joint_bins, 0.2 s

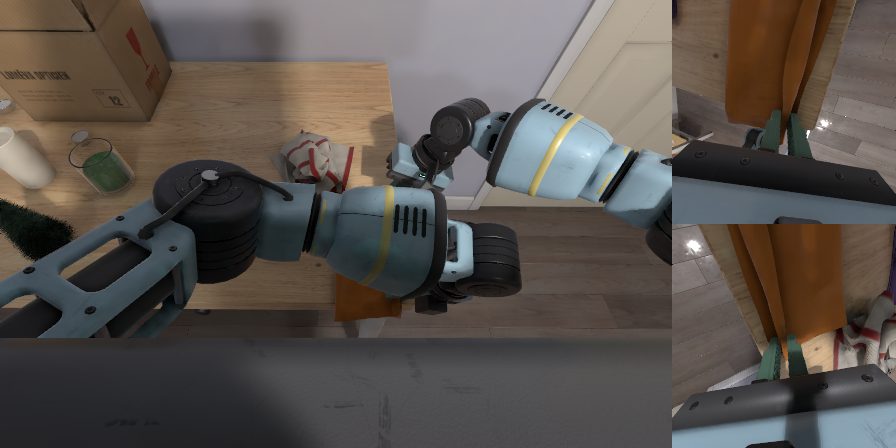R joints 90 30 -85 75 88 -63 -134, 561 -116 793, 1 37 -93, 8 93 37, 11. L joints 92 -17 -104 76 66 -99 95, 359 -105 794, 15 34 -93, -3 -94 -34, 11. Torso joints 440. Base. Head 0 58. Camera 164 0 1337, 53 0 -85, 0 -100 0

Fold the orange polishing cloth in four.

128 131 130 129 130 128 125 52 128 128 130 129 127 130 129 51 128 128 128 128 128 128
